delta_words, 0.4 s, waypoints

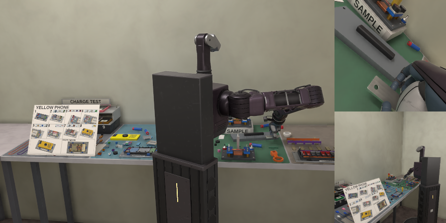R 530 635 1708, 0 100 -3, 3 3 100, 11, tips 14 23 91, 14 56 91, 5 37 53, -8 34 48, -18 34 44. Base. Camera 669, -1 26 97, 100 5 0

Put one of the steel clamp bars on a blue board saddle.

R right 1 up 33 away 1 cw 30 close 11t501510496i502490496m500500501r500500500l500500501 B500500500
